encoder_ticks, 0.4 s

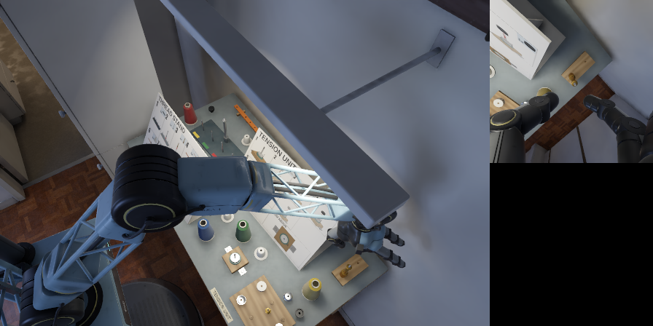R joints 10 37 -9 80 6 57 21, 825 -208 1060, 10 -3 -99, 76 -64 10, 36, tips 0 -31 176, 30 123 159, 0 28 178, -30 125 156. Torso joints 491. Base. Camera 419 -375 1982, 23 51 -83, 90 -44 -2
2156,2468,1947,2962,2120,2697,2283,36,0,-31,176,30,123,159,0,28,178,-30,125,156,491,0,0,2048

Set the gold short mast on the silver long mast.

2183,2558,1952,2901,2125,2735,2263,36,0,-31,176,30,125,157,0,28,178,-30,125,156,491,0,0,2048
